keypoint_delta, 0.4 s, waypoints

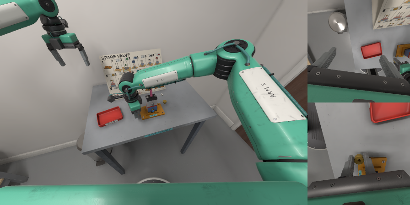R -104 462 354, 0 100 0, -43 0 90, 24. L -384 228 484, 0 100 0, 100 0 1, 110. Camera 529, 0 72 69, 100 0 0

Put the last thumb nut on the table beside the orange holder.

R496541496491500505507500498 L500500500500500500500500500
